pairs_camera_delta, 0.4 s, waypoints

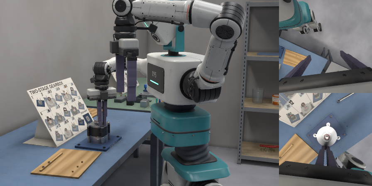R -175 142 1746, 0 98 19, 91 -8 41, 9. L -43 -2 1142, 0 98 20, 28 19 -94, 128. Base. Camera 1450, 0 -98 -20

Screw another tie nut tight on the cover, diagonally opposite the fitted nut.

R: position x=-1 y=-1 z=+0 rotation rx=+0.4 ry=+26.4 rz=+5.6 grip=+15 | L: position x=+0 y=+0 z=+0 | base forward=+0 left=+0 turn_left=+0.0
